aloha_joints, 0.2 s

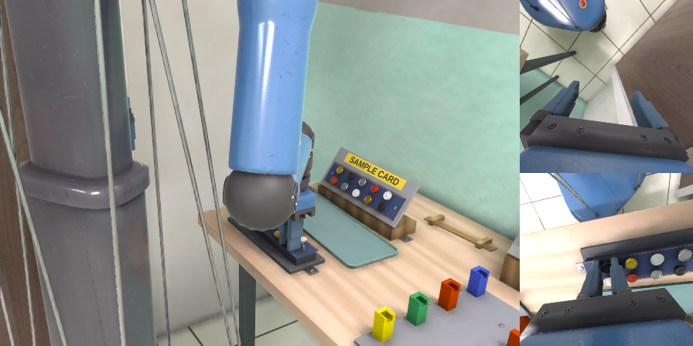R joints -12 -29 119 0 -90 47, 254 -179 47, 1 0 -100, 57 82 0, 19. L joints 24 -5 116 0 -112 -26, 370 342 137, 0 -1 -100, 5 100 -1, 94. Torso joints 737. Base. Camera -652 -490 617, 84 36 -40, 40 -92 2
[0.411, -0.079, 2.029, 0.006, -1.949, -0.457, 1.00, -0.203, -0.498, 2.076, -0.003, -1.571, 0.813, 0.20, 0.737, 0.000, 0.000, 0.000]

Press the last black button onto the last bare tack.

[0.407, -0.076, 2.031, 0.004, -1.954, -0.454, 1.00, -0.198, -0.496, 2.051, 0.000, -1.555, 0.809, 0.00, 0.736, 0.000, 0.000, 0.000]
